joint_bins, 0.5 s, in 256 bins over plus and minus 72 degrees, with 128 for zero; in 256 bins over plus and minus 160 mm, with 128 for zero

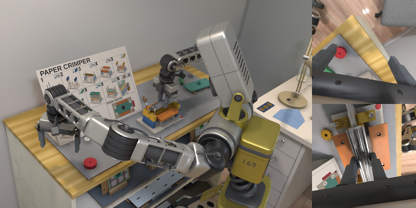R joints 117 53 -111 117 -75 83 -10, 386 -207 107, 1 1 -100, -94 33 0, 27. L joints 121 40 -123 66 -64 89 -51, 539 324 169, 0 0 -100, 94 34 0, 110. Torso joints 327. Base. Camera -97 1053 1016, 31 -77 -56, -89 -44 10

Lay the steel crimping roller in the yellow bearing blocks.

125 128 127 129 125 125 129 0 128 128 128 128 128 128 128 255 128 128 128 128
